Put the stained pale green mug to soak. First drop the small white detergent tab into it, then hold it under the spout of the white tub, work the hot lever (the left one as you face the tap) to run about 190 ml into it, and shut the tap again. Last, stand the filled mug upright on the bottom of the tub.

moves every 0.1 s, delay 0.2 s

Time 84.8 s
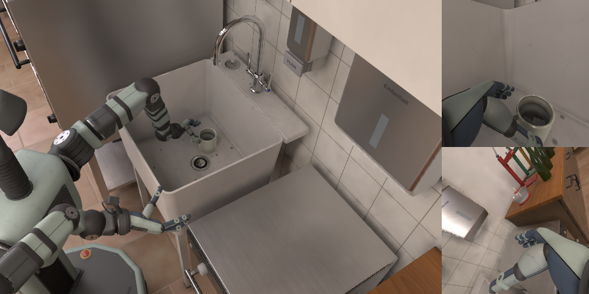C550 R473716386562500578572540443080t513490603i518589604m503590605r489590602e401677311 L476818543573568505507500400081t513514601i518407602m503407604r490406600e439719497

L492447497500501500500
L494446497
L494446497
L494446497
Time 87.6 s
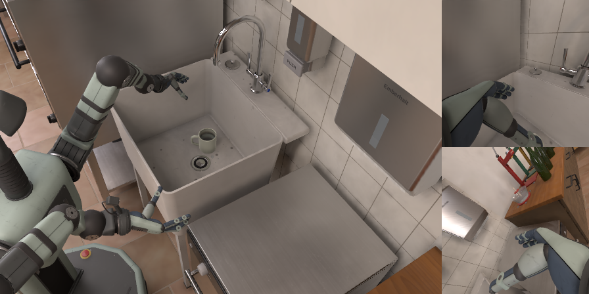C550 R473716386562500578572540443080t513490603i518589604m503590605r489590602e401678311 L467754540573568505507500400081t513514601i518407602m503407604r490406600e428675464

hold
hold
hold
hold
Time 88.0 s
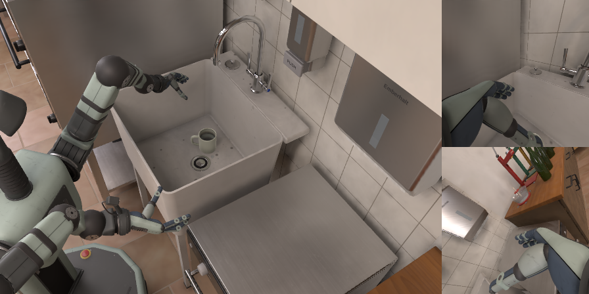C550 R473716386562500578572540443080t513490603i518589604m503590605r489590602e401678311 L467754540573568505507500400081t513514601i518407602m503407604r490406600e428675464

hold
hold
hold
hold
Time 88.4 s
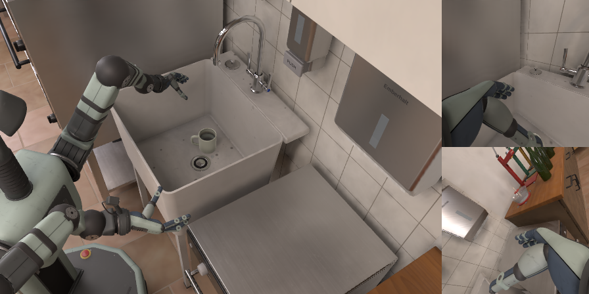C550 R473716386562500578572540443080t513490603i518589604m503590605r489590602e401678311 L467754540573568505507500400081t513514601i518407602m503407604r490406600e428675464

done
